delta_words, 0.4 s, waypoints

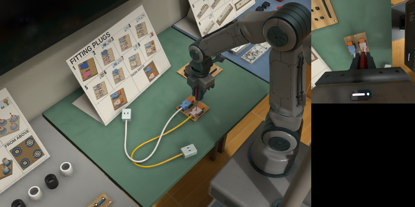R 131 1055 941, -1 100 0, 60 1 -80, 20. Base. Camera 1932, -2 76 65, 100 2 0

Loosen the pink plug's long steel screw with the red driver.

R down 1 ccw 38 close 5 B500500500
